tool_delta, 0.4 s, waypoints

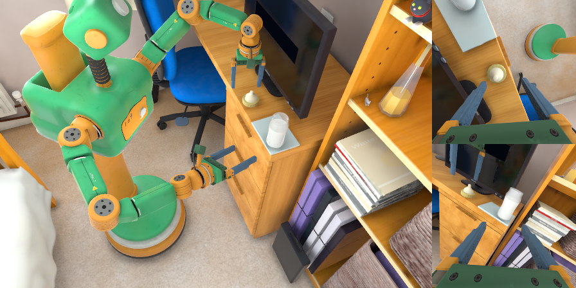R 81 812 574, 76 22 62, 65 -33 -68, 80. L 108 786 860, 0 100 0, -100 0 -7, 80. Camera 1650, 0 80 60, 100 0 0

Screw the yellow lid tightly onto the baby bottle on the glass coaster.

R519486570463516537500 L505474504500500458500
